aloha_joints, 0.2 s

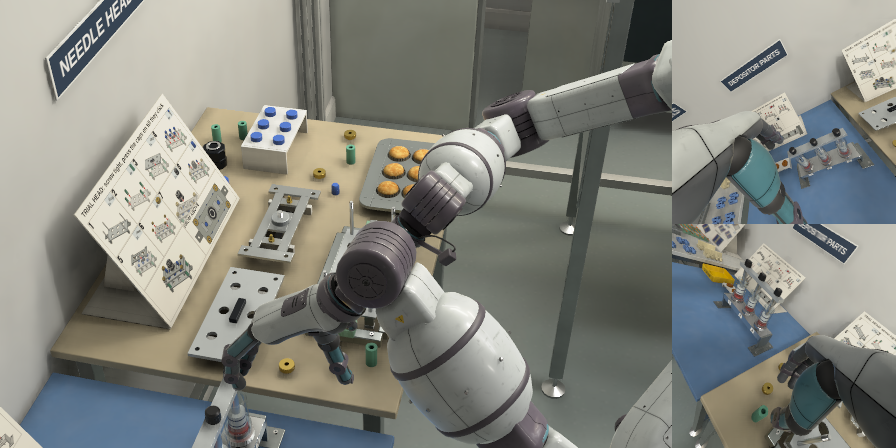R joints 59 30 -63 113 28 -83 53, 640 21 127, 1 0 -100, 97 25 1, 42, tips 22 27 154, 34 89 155, 9 90 154. L joints 56 39 -12 104 40 -102 18, 728 367 361, 0 0 -100, -100 0 0, 119, tips 21 14 152, 30 -130 154, 6 -130 154. Torso joints 554. Base. Camera 586 1236 1349, 7 -77 -64, -100 -7 -3
[0.978, 0.673, -0.211, 1.812, 0.703, -1.777, 0.318, 1.00, 0.021, 0.014, 0.152, 0.030, -0.130, 0.154, 0.006, -0.130, 0.154, 1.031, 0.521, -1.092, 1.966, 0.487, -1.448, 0.917, 0.35, 0.022, 0.027, 0.154, 0.034, 0.089, 0.155, 0.009, 0.090, 0.154, 0.554, 0.000, 0.000, 0.000]

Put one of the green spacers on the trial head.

[0.979, 0.673, -0.211, 1.812, 0.703, -1.777, 0.318, 1.00, 0.021, 0.014, 0.152, 0.030, -0.130, 0.154, 0.006, -0.130, 0.154, 1.015, 0.521, -1.098, 1.957, 0.470, -1.429, 0.917, 0.35, 0.022, 0.027, 0.154, 0.034, 0.090, 0.155, 0.009, 0.090, 0.154, 0.554, 0.000, 0.000, 0.000]
